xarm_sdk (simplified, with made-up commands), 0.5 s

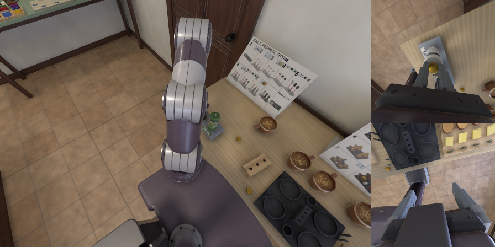R 240 -332 1173, 0 -1 -100, 0 -100 1, 94. L 347 503 1039, 0 0 -100, 86 -51 0, 24. Base. Head 55 60. Camera -21 56 1692, 29 41 -87, 82 -57 0
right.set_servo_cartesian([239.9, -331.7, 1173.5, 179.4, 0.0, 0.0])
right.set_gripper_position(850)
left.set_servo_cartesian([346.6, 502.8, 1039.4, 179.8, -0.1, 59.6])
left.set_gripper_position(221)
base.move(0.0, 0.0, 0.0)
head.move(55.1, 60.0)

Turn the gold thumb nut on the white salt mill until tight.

right.set_servo_cartesian([239.8, -331.6, 1173.5, 179.5, 0.0, 0.0])
left.set_servo_cartesian([346.7, 502.6, 1039.4, 179.7, -0.5, 61.6])
left.set_gripper_position(330)
base.move(0.1, -0.1, 0.0)
head.move(54.9, 59.9)
